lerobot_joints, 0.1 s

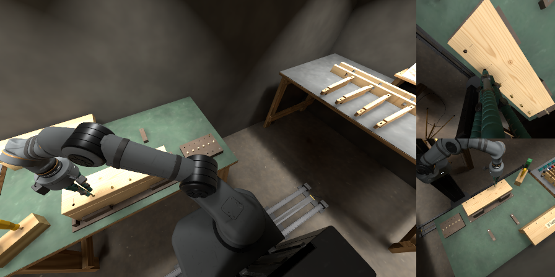R joints -19 -38 57 56 -22 79 -56, 474 459 190, 0 0 -100, 100 0 0, 7. Torso joints 859. Base. Camera 6 132 867, 55 -30 -78, -48 -88 0
{"j1.pos": -19.2, "j2.pos": -37.6, "j3.pos": 56.7, "j4.pos": 56.5, "j5.pos": -22.5, "j6.pos": 79.4, "j7.pos": -55.9, "grip.pos": 6, "t1.pos": 858.9, "forward.pos": 0.0, "left.pos": 0.0, "turn_left.pos": 0.0}

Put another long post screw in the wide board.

{"j1.pos": -18.9, "j2.pos": -38.1, "j3.pos": 57.2, "j4.pos": 56.8, "j5.pos": -22.1, "j6.pos": 78.2, "j7.pos": -55.4, "grip.pos": 0, "t1.pos": 858.9, "forward.pos": 0.0, "left.pos": 0.0, "turn_left.pos": 0.0}
